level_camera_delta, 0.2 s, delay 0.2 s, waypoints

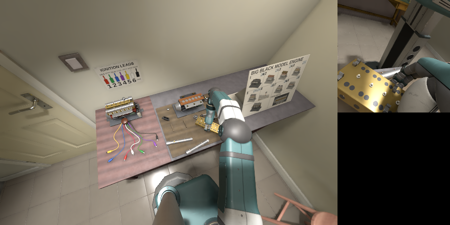R 287 749 329, 23 97 -8, -48 5 -88, 59, tips 15 9 125, 23 83 125, 6 83 125. Base. Head 71 60. Camera 1709, 0 87 50, 100 0 0

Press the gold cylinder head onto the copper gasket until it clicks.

R483444513507512487485t501518498i499491499m500492498 B500500500 E499500
